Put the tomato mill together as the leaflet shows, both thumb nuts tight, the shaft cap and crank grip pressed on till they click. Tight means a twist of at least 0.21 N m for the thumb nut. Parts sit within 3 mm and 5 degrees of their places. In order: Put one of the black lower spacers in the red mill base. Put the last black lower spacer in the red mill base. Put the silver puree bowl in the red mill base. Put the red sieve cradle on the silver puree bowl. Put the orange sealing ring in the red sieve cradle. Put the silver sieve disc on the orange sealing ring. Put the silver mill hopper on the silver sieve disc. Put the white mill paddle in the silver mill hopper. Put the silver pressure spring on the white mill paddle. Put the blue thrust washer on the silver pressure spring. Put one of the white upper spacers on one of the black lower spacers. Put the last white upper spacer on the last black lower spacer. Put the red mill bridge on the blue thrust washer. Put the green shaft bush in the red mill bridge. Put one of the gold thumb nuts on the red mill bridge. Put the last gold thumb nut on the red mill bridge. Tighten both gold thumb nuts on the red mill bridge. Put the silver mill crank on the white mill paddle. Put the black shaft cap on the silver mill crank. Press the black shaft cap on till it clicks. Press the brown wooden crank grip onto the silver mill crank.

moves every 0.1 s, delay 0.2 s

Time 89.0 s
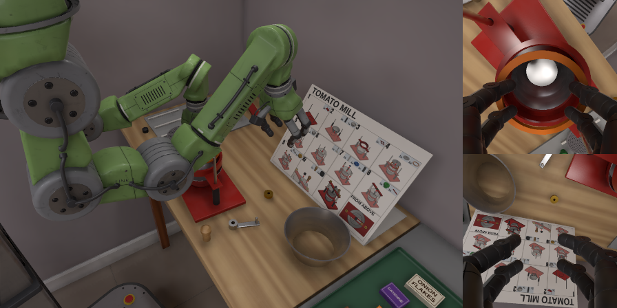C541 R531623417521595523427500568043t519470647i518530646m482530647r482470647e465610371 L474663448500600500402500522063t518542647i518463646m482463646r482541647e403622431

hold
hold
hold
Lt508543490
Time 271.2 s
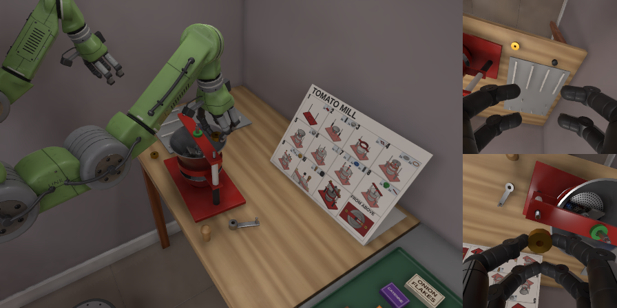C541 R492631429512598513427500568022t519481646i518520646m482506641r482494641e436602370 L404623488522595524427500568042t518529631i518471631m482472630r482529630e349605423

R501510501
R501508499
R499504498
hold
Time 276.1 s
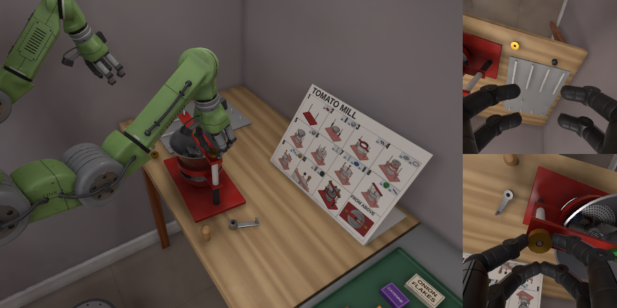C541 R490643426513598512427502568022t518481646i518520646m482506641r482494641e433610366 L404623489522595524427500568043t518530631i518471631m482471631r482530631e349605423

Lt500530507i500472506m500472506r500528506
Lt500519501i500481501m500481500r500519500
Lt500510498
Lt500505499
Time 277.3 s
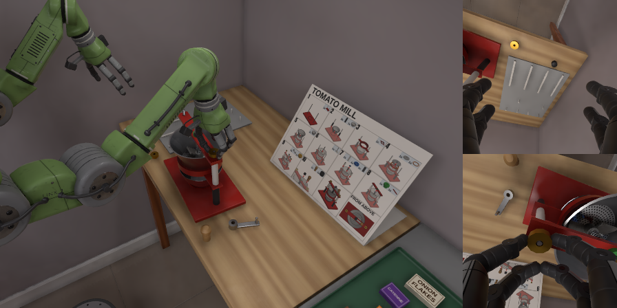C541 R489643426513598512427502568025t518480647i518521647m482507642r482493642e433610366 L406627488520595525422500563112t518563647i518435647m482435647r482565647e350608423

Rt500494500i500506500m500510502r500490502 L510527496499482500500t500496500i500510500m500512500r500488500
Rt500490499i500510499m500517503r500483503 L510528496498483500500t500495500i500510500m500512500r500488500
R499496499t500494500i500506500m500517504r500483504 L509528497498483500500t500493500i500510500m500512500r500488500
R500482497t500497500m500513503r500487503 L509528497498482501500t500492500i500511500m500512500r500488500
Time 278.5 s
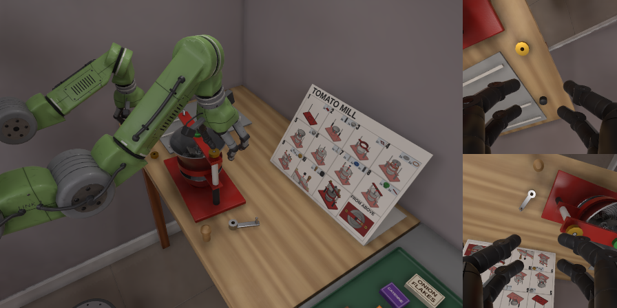C541 R496626406519596520427501568044t518470647i518530647m482530647r482471646e432606355 L418664485497597522401500488052t518536647i518468647m482469647r482531647e361620425

R501498495 L509528498498482499500t500499500i500499500m500499501r500501501
L508526498499484498500t500498500i500499500m500499500r500502500
L507523498499486498500t500498500m500499500r500501500
L505517498499489499500
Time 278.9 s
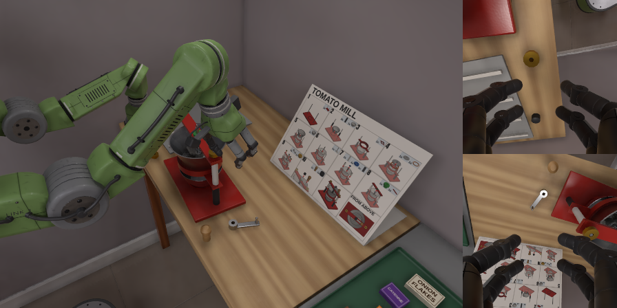C541 R500623398521595522427500568044t518470647i518530647m482530647r482471646e431606351 L423676484492598518407499463045t518532647i518471647m482471647r482529647e366621427

L503510498500493499500
L501504498500497499500
L499501499
hold
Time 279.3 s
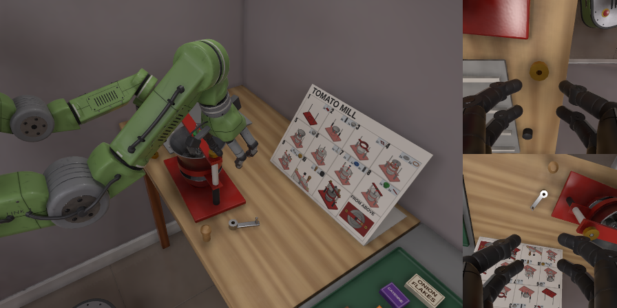C541 R500623398521595522427501568044t518470647i518530647m482530647r482471646e431606351 L426684484490598515415500448044t518530647i518470647m482470647r482530647e369621429

hold
hold
L499499500
hold
R499499500 L499499499
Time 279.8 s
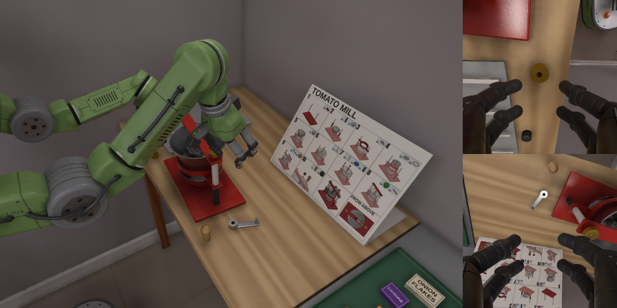C541 R500623398521595522427501568044t518470647i518530647m482530647r482471646e431606351 L426685483491598515415500447044t518530647i518470647m482470647r482530647e369621429

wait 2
L499501500
L499509500
L499517501500499500500
L499518501
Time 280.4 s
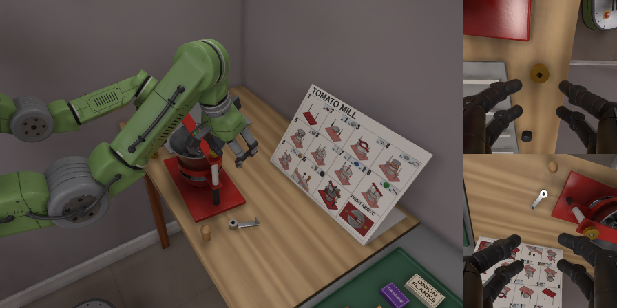C541 R500623399521595522427501568044t518470647i518530647m482530647r482471646e431606351 L426685483491598515415500447044t518530647i518470647m482470647r482530647e369621429

L499516500
L499511499
L499507499
hold
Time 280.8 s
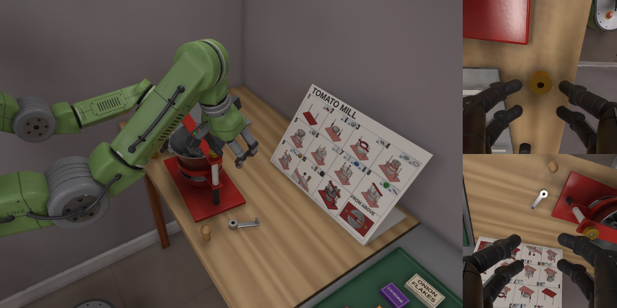C541 R500623399521595522427501568044t518470647i518530647m482530647r482471646e431606351 L426693484490598515416499446044t518530647i518470647m482470647r482530647e370622429

hold
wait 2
Lt500494500i500506500m500506500r500494500
Lt500489500i500512500m500511500r500489500
Lt500488500i500512500m500512500r500488500
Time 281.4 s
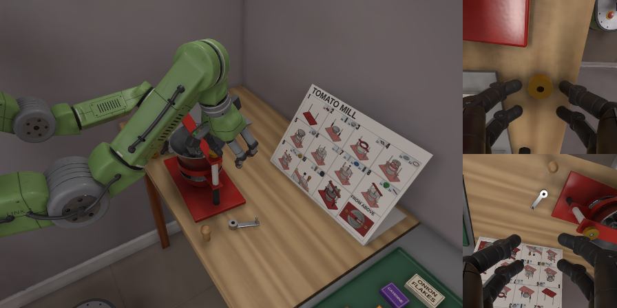C541 R500623399521595522427501568044t518470647i518530647m482530647r482471646e431606351 L426694484490598515415500447043t518530647i518470647m482470647r482530647e370622429

Lt500494500i500505500m500505500r500495500
Lt500495498i500508497m500507498r500493498
Lt500489495i500517493m500514494r500486494
L499500500t500483493i500525489m500522490r500478490
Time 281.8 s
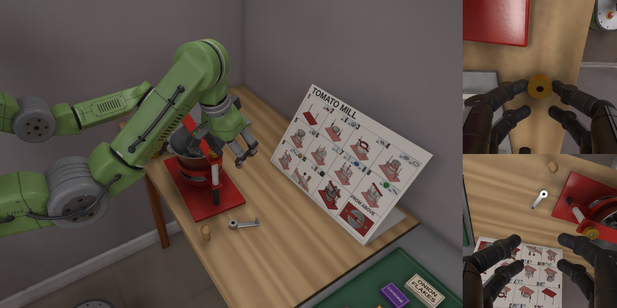C541 R500623399521595522427501568044t518470647i518530647m482530647r482471646e431606351 L426694484490598515415500447025t518520647i518479647m482481647r482519647e370622429

Lm500516492r500483492
Lt500481493i500526490m500511496r500489496
Lr500490496
Lt500482493i500526489m500510496
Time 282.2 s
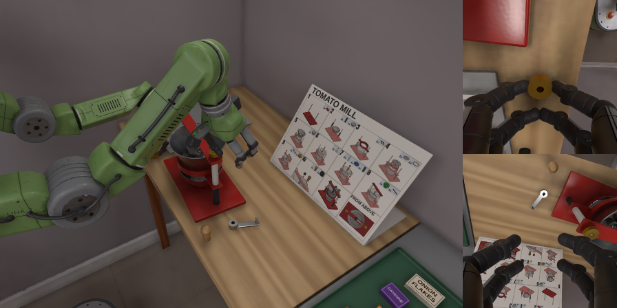C541 R500623399521595522427501568044t518470647i518530647m482530647r482471646e431606351 L426694484490598515415500447022t518519646i518481646m482494641r482506641e370622429

hold
hold
L500484499500501500500
L503468499500502500500
L509455499500506500500
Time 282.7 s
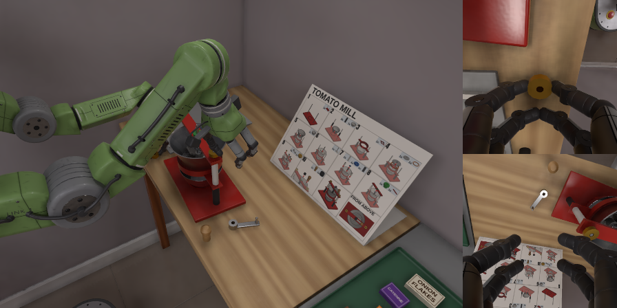C541 R500623399521595522427501568044t518470647i518530647m482530647r482471646e431606351 L426694484490598515415500447022t518519646i518481647m482494642r482506642e370622429

L513450499499510500500
L517447499500511500500
L518447498500512500500
L518447498500512501500
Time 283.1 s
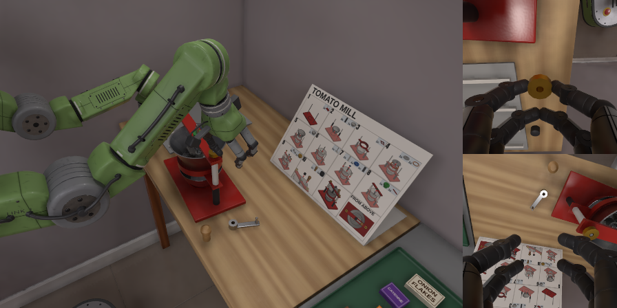C541 R500623399521595522427501568044t518470647i518530647m482530647r482471646e431606351 L430678484492599515411500454022t518519646i518481647m482494642r482506642e371619429

L519447499500512501500
L522449499500513500500
L524452499499515500500
L526460498499517501500
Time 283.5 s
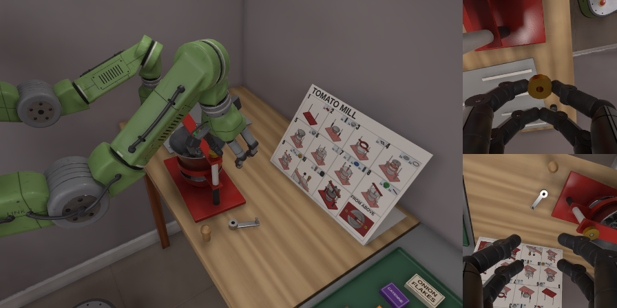C541 R500623399521595522427501568044t518470647i518530647m482530647r482471646e431606351 L438656483495598517405500470022t518519646i518481647m482494642r482506642e377610431

L528468498500519500500
Re501501501 L528477498500519500500e519472504
L528482498500518500500
L525489498500516499500
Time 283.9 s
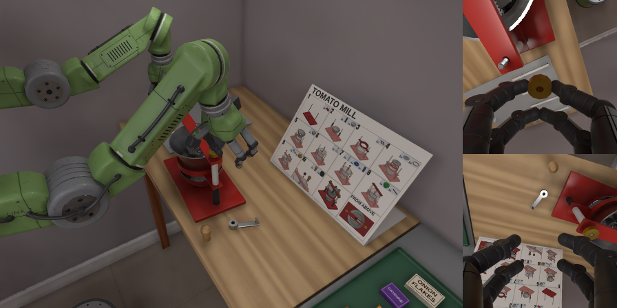C541 R500623399521595522427501568044t518470647i518530647m482530647r482471646e431606351 L450639483498598517400499494022t518519646i518481647m482494642r482506642e386598434

L519496498500513499500
L511500499500509499500
L504503500
L499503500
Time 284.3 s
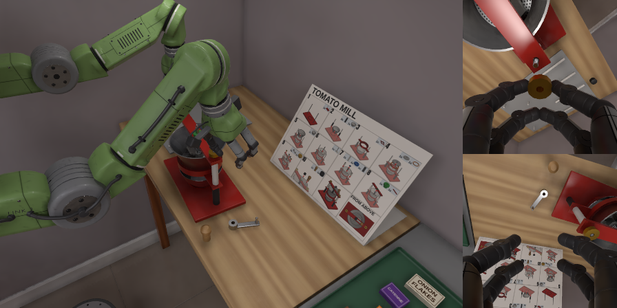C541 R500623399521595522427501568044t518470647i518530647m482530647r482471646e431606351 L461634482502599517402499518022t518519646i518481647m482494642r482506642e393589435

hold
hold
hold
L497500495
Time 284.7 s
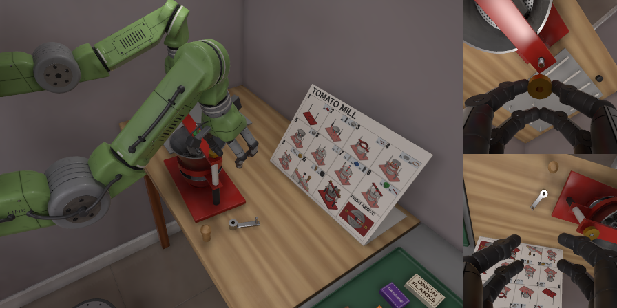C541 R500623399521595522427501568044t518470647i518530647m482530647r482471646e431606351 L462635482503599517402499521022t518519646i518481647m482494642r482506642e394589435

L496502491501501499500
L496503490
L496503492
L496504494
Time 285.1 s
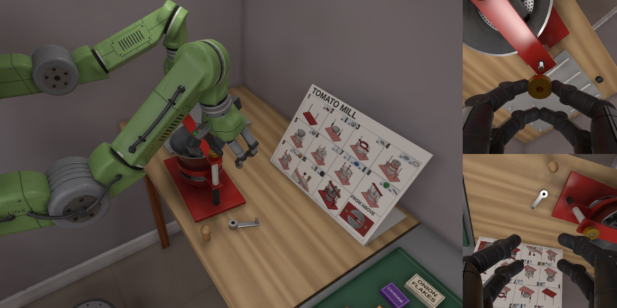C541 R500623399521595522427501568044t518470647i518530647m482530647r482471646e431606351 L462636481504598517402500522022t518519646i518481647m482494642r482506642e393591434

L497505496
L498504499
L498504500
L498503500
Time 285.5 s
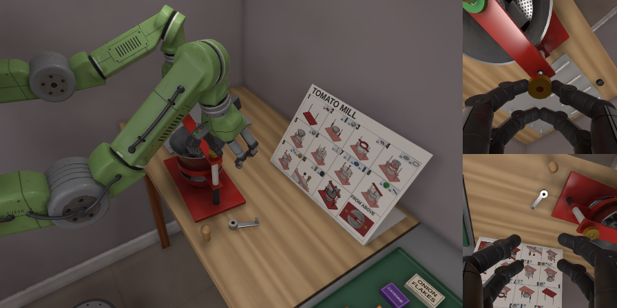C541 R500623398521595522427501568044t518470647i518530647m482530647r482471646e431606351 L461638478504598518403500522022t518519646i518481647m482494642r482506642e391594432

L498503499
L498503499
L498503500
hold
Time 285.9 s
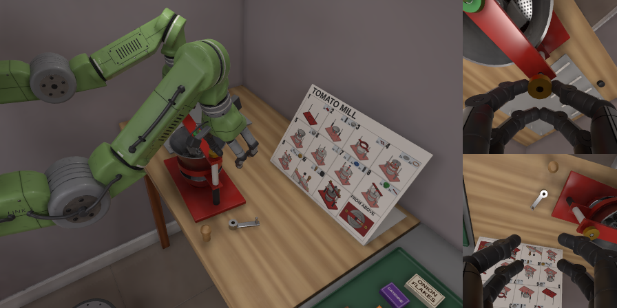C541 R500623399521595522427501568044t518470647i518530647m482530647r482471646e431606351 L461640478504598518402500522022t518519646i518481647m482494642r482506642e391595432

hold
hold
hold
hold
L498498499
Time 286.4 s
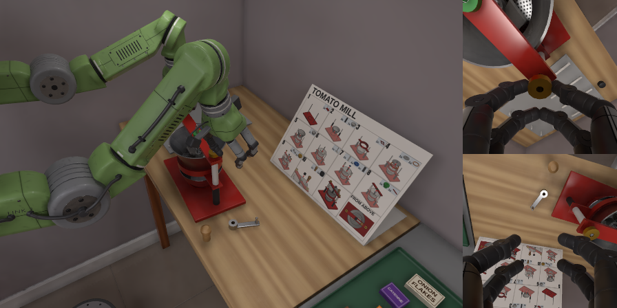C541 R500623399521595522427501568044t518470647i518530647m482530647r482471646e431606351 L461641478504598518402500522022t518519646i518481647m482494642r482506642e391595432

hold
L498499499
hold
hold
L498501500
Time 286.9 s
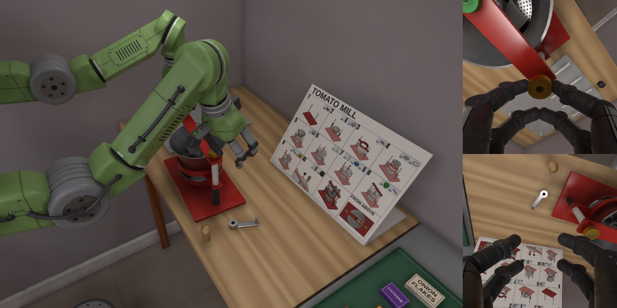C541 R500623399521595522427501568044t518470647i518530647m482530647r482471646e431606351 L461641478504598518402500522022t518519646i518481647m482494642r482506642e391595432

L498504500
L498505499
L498503499
L498502499
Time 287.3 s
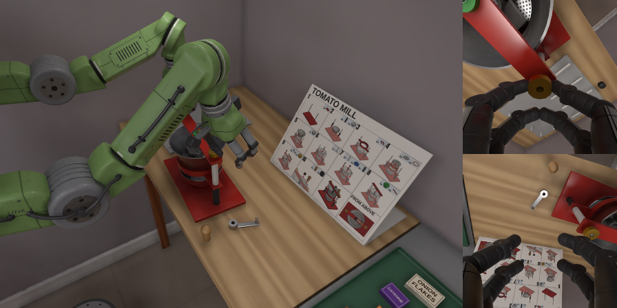C541 R500623399521595522427501568044t518470647i518530647m482530647r482471646e431606351 L461642478504598518402500522022t518519646i518481647m482494642r482506642e391596432

hold
hold
hold
R493503509498500503500t500501500i500499500m500499500r500501500
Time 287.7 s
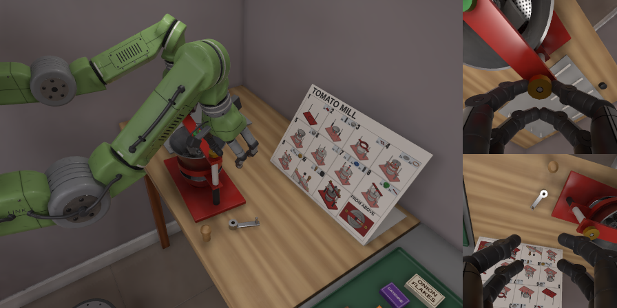C541 R500623399521595522427501568044t518470647i518530647m482530647r482471646e431606351 L461643478504598518402500522022t518518646i518481647m482494642r482506642e391596432

R487509520495500505500t500506499i500492499m500492499r500507499
R484513529492500507500t500502500i500498500m500498500r500502500
R481515534491500508500t500504499i500494499m500495499r500505499
R480514535491500508500t500510497i500486496m500487496r500513496
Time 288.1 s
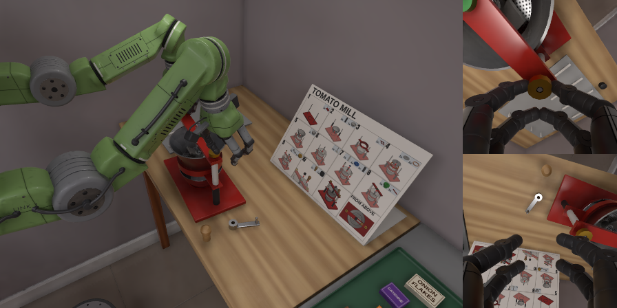C541 R497626404516597517427500568037t518473646i518526646m482526646r482474646e432605354 L461643478504598518402500522022t518518646i518481647m482494642r482506642e391596432

R481513532492500508500t500500501i500501500m500500501r500500501
R485511526493500507500t500497501i500505501
R488508519495500505500m500507502r500493502
R492505512498500503500
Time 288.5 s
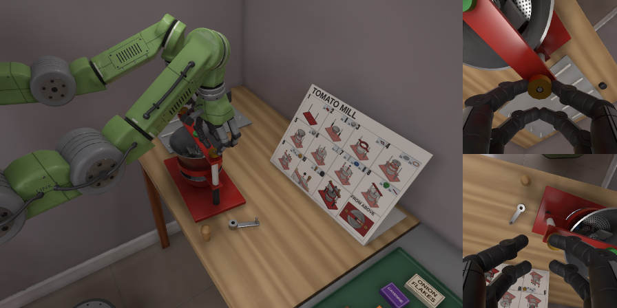C541 R489633418504600504427500568027t518477646i518521645m482521645r482479645e435600364 L461643478504598518402500522022t518518646i518480647m482494642r482506642e391596432

R495502506499500501500
hold
hold
hold
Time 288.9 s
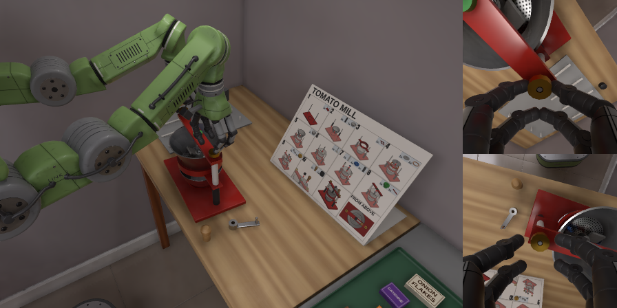C541 R487635423500600499427501568036t518474646i518526646m482526647r482474646e437598369 L461643478504598518402500522022t518518646i518480647m482494642r482506642e391596432

hold
R498509498 L498499499t500487495i499520492m500508496r500492496
R498519498501500501500e499511498 Lt500495499i500507498m500503499r500497499
R498520498e499510497 Lt500501500i500499500m500499500r500501500
R499515499501496500500 Lt500501500i500499500m500499500r500501500
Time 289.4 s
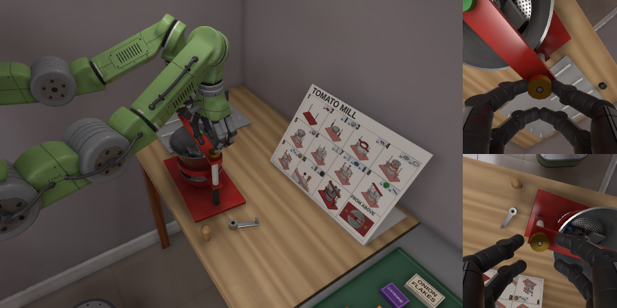C541 R487637423500600499427501568036t518474646i518526646m482526647r482474646e436599369 L461643478504598518402500522022t518518646i518480647m482494642r482506642e391596432

R499508499500478499500 Lt500502500i500499500m500498500r500502500
R499502500500458499500 Lt500502500i500499500m500498500r500502500
R498500500500447500500 Lt500505500i500495500m500492501r500508501
R498499500500445500500 L498499499499500500500t500510500i500490500m500483503r500517503
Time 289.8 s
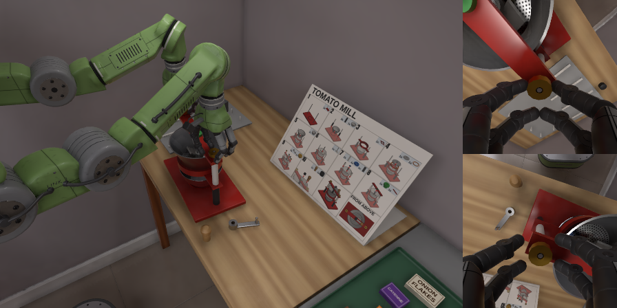C541 R487644423500600500419500558036t518474646i518526646m482526647r482474646e436602368 L461643478504598518402500522027t518521647i518478647m482492642r482508642e391596432

R498499499500446500500 L498499497496500501500t500507499i500492499m500482503r500518503
R498499499500446500500 L498500495493500502500t500504500i500497500m500486503r500514503
R499499499500445500500 L497501493491500502500
R499499500500445500500 L497500493490500502500m500496501r500504501
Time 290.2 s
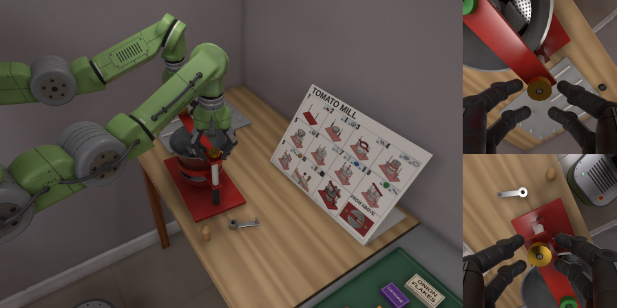C541 R487644423500600500401500483036t518474646i518526646m482526647r482474646e435598368 L461643477504599515402500522043t518529647i518470647m482478645r482522645e391596433

R499499500500446500500 L497500494492500501500
R498499500500446500500 L498499496495497501500
R498499499501446500500 L497499498497478500500
R498498499501446500500 L498499499499457500500
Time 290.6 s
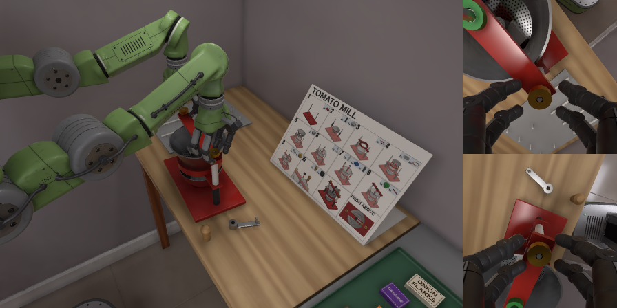C541 R487644423499600499444499417036t518474646i518526646m482526647r482474646e435594367 L460644474501600502402500522044t518530647i518470647m482471647r482529647e393592435

R499499499500446499500 L498500499500447500500
R499499499500445500500e501500502 L499498500500445500500e502501501
R499499499500445500500 L498499499500445500500
R499499500500449500500e501502502 L498499500500449500500e501500501
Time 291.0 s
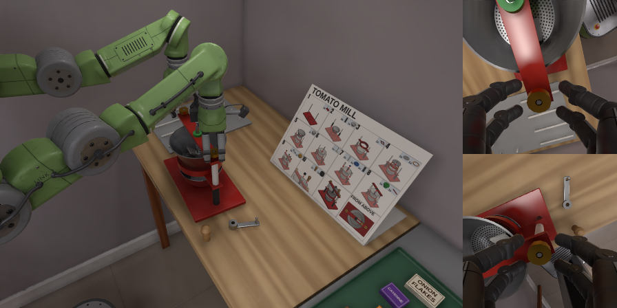C541 R487644423500600500521500402036t518474646i518526646m482526647r482474646e434590367 L460644474500600500404500471044t518530647i518470647m482470647r482530647e393593436

R498499500500468500500 L499499500501467500500
R498499499500488500500
L498499499
hold
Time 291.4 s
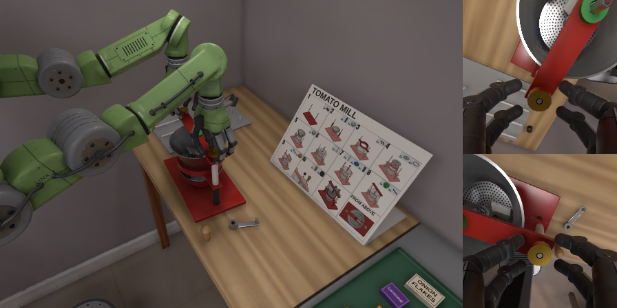C541 R487644423500600499577500437036t518474646i518526646m482526647r482474646e434591367 L460644474499600500444500417044t518530647i518470647m482470647r482530647e394594436

Rt500502500i500498500m500497500r500502500 Lt500496500i500504500m500503500r500497500
Rt500508500i500492500m500492500r500508500 L498499499500500499500t500491500i500509500m500508500r500492500
Rt500511500i500489500m500488500r500512500 Lt500487500i500513500m500512500r500488500
Rt500511500i500489500m500488500r500512500 Lt500487500i500513500m500512500r500488500
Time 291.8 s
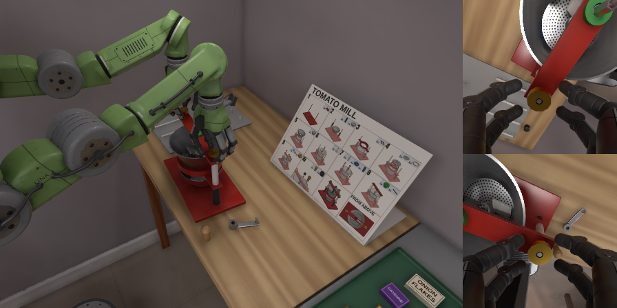C541 R487644422500600500579500438035t518474646i518526646m482525647r482474646e434591366 L460644474499600501446500416042t518529647i518471647m482471647r482529647e394594436

Rt500501500i500498500m500497500r500502500 L499499500i500512500m500512500r500488500
Rt500506497i500490496m500490496r500510496 Lt500494500i500507500m500505500r500495500
Rt500504500i500496500m500497500r500504500 Lm500505500r500495500
Rt500504499i500494498m500494498r500506498 Lt500494498i500508497m500506498r500494498
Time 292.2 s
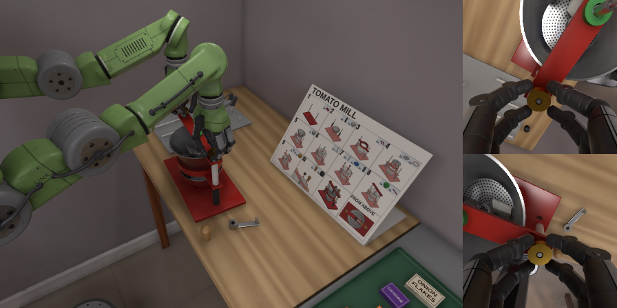C541 R487644423500600500579500438013t518486646i518515646m482514647r482486647e434591366 L460644474500600501446500416013t518514647i518485647m482484647r482516647e393594436

Rt500506498i500489496m500490496r500510496 Lt500490496i500514494m500513495r500487495
Rt500508496i500485493m500487494r500513494 Lt500494498i500507497m500507497r500493497
R498500500500504500500t500508496r500510495 L498499499500504500500t500497499
R498499500500522500500t500509497i500487495m500489496r500510496 L498498499500522500500t500499499i500503498m500503499r500497499
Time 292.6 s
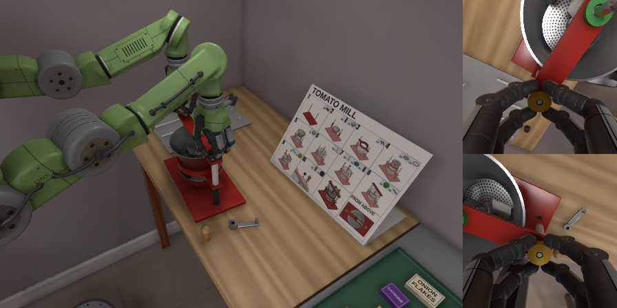C541 R487644423500600500579500438006t518489645i518511645m482507644r482492644e434591366 L460644474500600501446500416000t518509646i518492646m482490646r482509645e393594436

R498499499500542500500i500489496m500489495r500511496 L498498499500541500500i500502499m500502500r500498500
R498499499500553500500t500509496i500487494m500486493r500513494 L498499499500551500500i500503499
R498499499500555499500t500509495i500486493m500484492r500515492 L498498499500553500500t500499500i500502499m500502499r500498499
R498499499500554499500t499511495i500484493m500483492r500517492 L498498499500553500500t500500501i500501499m500501499r500499499
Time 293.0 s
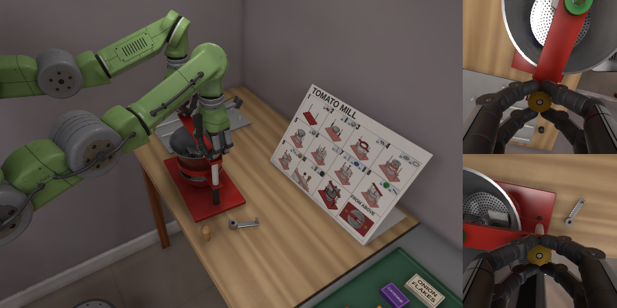C541 R487644423500600500555500417000t519492645i518507644m482506644r482493644e434592367 L460644474500600501423500437000t519508645i518492646m482491646r482509646e393593436

R498499499500554500500t499510496i500486494m500484493r500515493 L498499499500553500500i500501500m500500499
R499499499500555500500t499509496i500487494m500486493 L498499499500553500500t500501500i500501500m500499500r500500501
R499499500500555500500t499508496i500489495m500487494r500513494 L498498499500553500500
R499499499500554500500t499507497i500490495m500490495r500511495 L498499499500554500500i500501500
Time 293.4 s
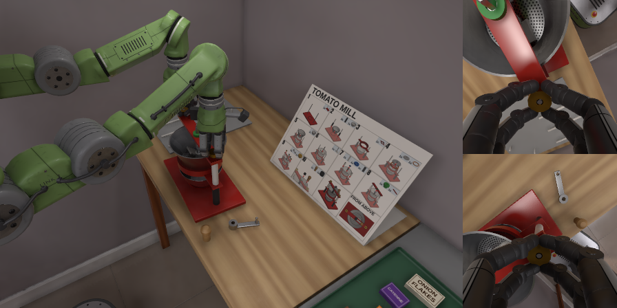C541 R487644423500600500479500402000t519493644i518506644m482505644r482494644e435597367 L460644474500600500400500509001t519508646i518491646m482491645r482510646e393591436

R499499499500554500500t500505498i500492496m500492496r500509496 L498499499500553500500i500500499
R499499499500555500500t500504498i500494497m500493497r500508497 L498499499500553500500
R499499499500555500500t500503499i500495498r500506498e503506503 L498499499500553500500r500500499
R499499499500554500500i500495498m500494498 L498499499500553500500i500501500
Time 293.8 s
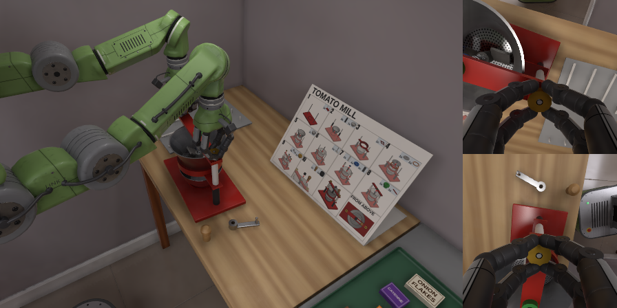C541 R487644423499600500415499448000t519492645i518506644m482506645r482494644e436601368 L460644474500600500436500577002t519509646i518491646m482490646r482510647e393588436

R499499499499554500500i500496498r500505498e501500502 L498499499500554500500i500502500m500501500r500499499
R499499498499554500500t499502499i500497498m500495498r500504498e501497501 L498498499500554500500t500498499i500504499m500503499r500496498
R498499498500555500500i500498499m500496498r500503499e501498501 L498498499500553500500t500497499i500505498m500504499r500495498e502497501
R498499498500555500500t499500500i500498500m500497499r500502500 L498498499501553500500r500496499
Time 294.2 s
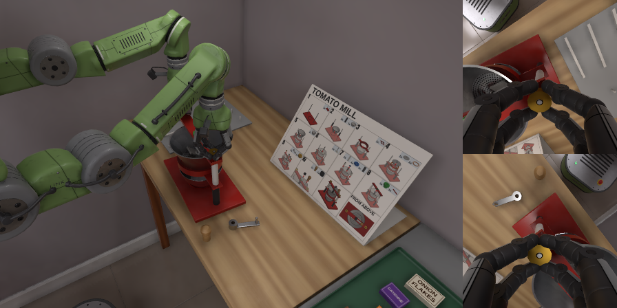C541 R487644423499600500403499525000t519492645i518507645m482507645r482493645e436604369 L460644474500600499510501600002t519509646i518490646m482490646r482510646e393584436

R498499498500555500500e502501502 L498498499501553499500t499499500e501502501
R498499499500554500500t500501500e501498501 L498498499500553499500i500502499m500501499r500498499
R498500499500554500500t500501500i500498499m500497499r500501499e501498502 L498498499500553500500r500499500e502500502
R498500499500555500500t499500500i500499500m500498500r500500499 L498499499500554500500t500501500i500501500m500499500
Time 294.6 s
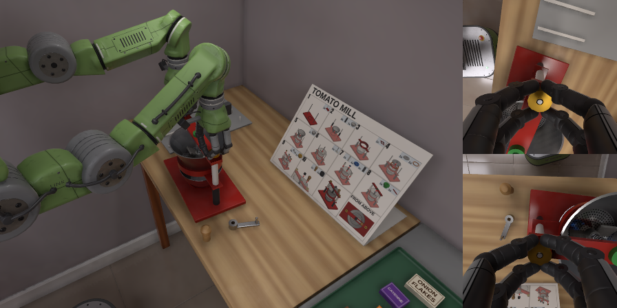C541 R487644423500600500451500587001t519492645i518508645m482507645r482493645e436604368 L460644474500600500577500564001t519508646i518491646m482492646r482509646e392584436

R498499498500555500500t500499500i500501500m500499500r500499500e501501502 L498498499500554500500r500499500e502502501
R498499499500554500500e501499502 L498498499500553500500i500500501r500500499
R498500499500554500500m500499500r500499501e501500502 L498499499500553500500e501499501
R498500499500555500500m500501500e501500501 L498499499500553500500
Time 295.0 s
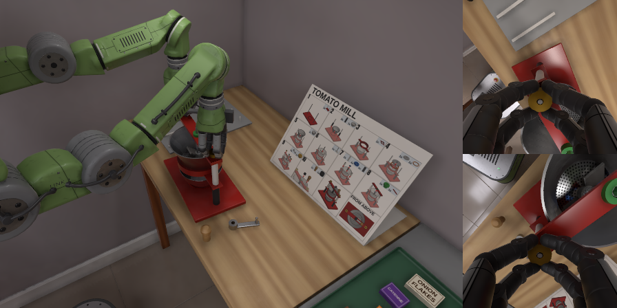C541 R487644423500600500529500596001t519491646i518508646m482508646r482493645e436604368 L460644474500600500600500490002t519509646i518491646m482491646r482510646e393584436

R498499499500555500500t499501500i500499500m500500499e501500501 L498499499500553500500t500499500i500502499e501500501
R498499499500554500500m500499499r500501500e502500502 L498499499500553499500t500498500i500503499m500501500r500498500e501503501
R498499499500551500500i500498499 L498499499500553500500
R498499499500533499500 L498499499500554500500
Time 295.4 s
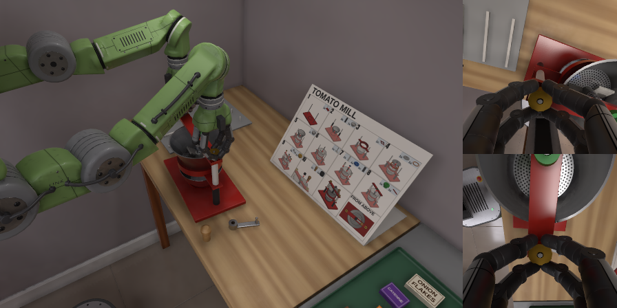C541 R487644423500600500589500546002t519491646i518509646m482508646r482493646e436604369 L460644474499600500564501423002t519509646i518491647m482491646r482510646e393583436

Ri500499500m500499500r500499500 L498499499500550500500t499500500i500502499m500499500r500499500e502499502
Rt500499500 L498499499500532500500
R499499499i500500501m500500501r500498500 Lr500501500
R499500499500500500500
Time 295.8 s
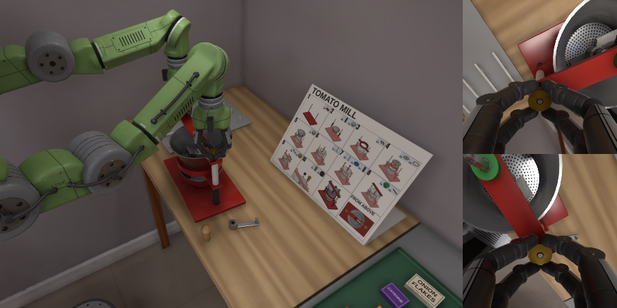C541 R487644423501600499600499498002t518491646i518509646m482508646r482493646e436605369 L460644474500600500493500400001t519508646i518491647m482491646r482510646e392583436

Rm500501500 Li500501499
hold
R498500499500496500500t500498501i500502500m500503500r500497501 L498499499500496500500t500502500i500499500m500498500r500502500
R498501499500489500500t500495500i500506500m500507500r500493501 L498500499500490500500t500506500i500495500m500495500r500505500
